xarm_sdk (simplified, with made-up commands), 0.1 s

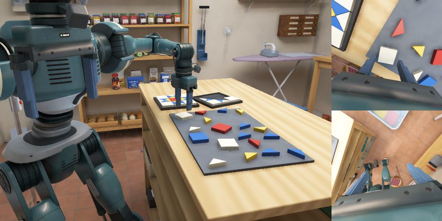R 355 -217 253, 0 0 -100, 0 -100 0, 110. L 263 376 61, 0 0 -100, 91 -42 0, 61. Base. Camera 725 -475 376, -51 79 -33, 84 54 -2
right.set_servo_cartesian([355.5, -216.8, 252.6, -180.0, 0.0, 0.0])
right.set_gripper_position(850)
left.set_servo_cartesian([263.5, 376.0, 60.6, 179.9, -0.1, 65.0])
left.set_gripper_position(468)
base.move(0.0, 0.0, 0.0)

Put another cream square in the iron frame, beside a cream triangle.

right.set_servo_cartesian([355.3, -216.7, 252.8, -179.9, 0.0, 0.0])
left.set_servo_cartesian([264.0, 373.1, 56.3, 180.0, 0.0, 65.3])
base.move(0.1, -0.1, 0.0)
